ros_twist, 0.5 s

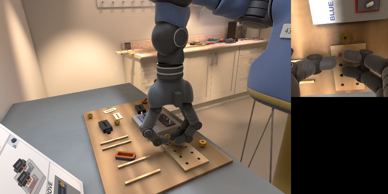R 564 -32 33, 0 0 -100, -100 8 0, 8, tips 0 -16 158, 15 15 160, -15 15 160. Camera 749 333 319, -30 -89 -36, -94 34 -6

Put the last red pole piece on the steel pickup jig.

twist: {linear: {x: -0.001, y: 0.000, z: -0.023}, angular: {x: 0.00, y: 0.00, z: -0.01}}
gripper: {position: 0.008}
thumb: {thumb_x: 0.000, thumb_y: 0.000, thumb_z: 0.000}
index: {index_x: 0.000, index_y: 0.000, index_z: 0.000}
middle: {middle_x: 0.000, middle_y: 0.000, middle_z: 0.000}
